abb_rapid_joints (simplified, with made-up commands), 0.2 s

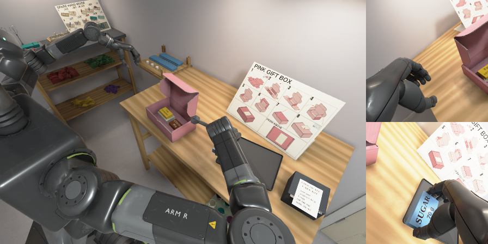R joints 115 75 -119 117 62 -54 51, 467 -343 935, 0 -1 -100, 100 1 0, 77, tips 15 2 125, 21 94 126, 4 94 126, -13 93 121, -27 93 108. L joints 88 59 -68 92 91 -61 10, 563 253 1067, 6 -22 -97, -89 42 -15, 34, tips 15 -22 125, 21 -72 126, 4 -71 125, -13 -72 122, -28 -74 109. Torso joints 277. Base. Camera 12 -473 1530, 56 41 -72, 58 -81 0
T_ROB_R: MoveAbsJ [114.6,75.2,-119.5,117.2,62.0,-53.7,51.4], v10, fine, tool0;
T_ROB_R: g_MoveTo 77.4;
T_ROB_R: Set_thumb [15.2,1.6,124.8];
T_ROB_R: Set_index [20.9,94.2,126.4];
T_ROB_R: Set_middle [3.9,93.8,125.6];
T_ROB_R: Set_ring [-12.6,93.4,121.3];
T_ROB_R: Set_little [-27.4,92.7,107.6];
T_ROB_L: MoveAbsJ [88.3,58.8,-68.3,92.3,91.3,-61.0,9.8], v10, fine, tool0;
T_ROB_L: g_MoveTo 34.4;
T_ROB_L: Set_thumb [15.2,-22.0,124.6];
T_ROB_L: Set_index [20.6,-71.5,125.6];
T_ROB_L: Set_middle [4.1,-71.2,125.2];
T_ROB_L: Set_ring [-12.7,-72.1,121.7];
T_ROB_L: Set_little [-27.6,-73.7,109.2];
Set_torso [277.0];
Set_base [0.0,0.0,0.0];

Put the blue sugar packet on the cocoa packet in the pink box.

T_ROB_R: MoveAbsJ [114.2,68.0,-118.8,126.9,54.5,-63.7,74.3], v400, fine, tool0;
T_ROB_R: g_MoveTo 62.9;
T_ROB_R: Set_thumb [14.2,17.3,124.9];
T_ROB_R: Set_index [20.9,89.1,127.2];
T_ROB_R: Set_middle [4.1,88.2,125.5];
T_ROB_R: Set_ring [-12.3,89.8,121.4];
T_ROB_R: Set_little [-27.4,92.3,108.1];
T_ROB_L: MoveAbsJ [88.2,58.8,-68.3,92.3,91.3,-60.9,9.7], v10, fine, tool0;
T_ROB_L: g_MoveTo 34.1;
T_ROB_L: Set_thumb [15.4,-22.4,123.8];
T_ROB_L: Set_index [20.7,-72.0,124.9];
T_ROB_L: Set_middle [3.5,-71.5,125.4];
T_ROB_L: Set_ring [-12.4,-71.1,121.6];
T_ROB_L: Set_little [-27.7,-73.7,109.2];
Set_base [0.0,-0.1,0.0];
